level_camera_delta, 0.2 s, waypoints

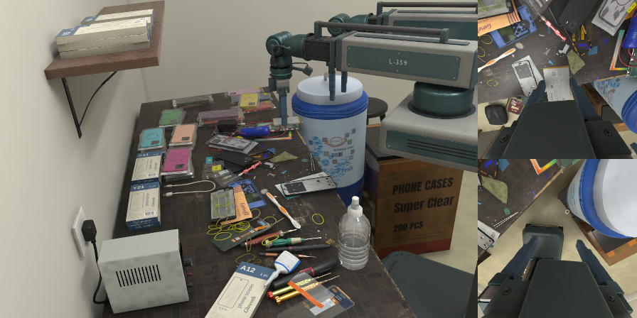R 305 550 1469, 0 100 0, 61 0 80, 80. L 93 550 1283, 0 100 0, -1 0 100, 49. Camera 735, -4 47 88, 100 9 0

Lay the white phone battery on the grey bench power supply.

R500500500500500500500 L470500401500503499497
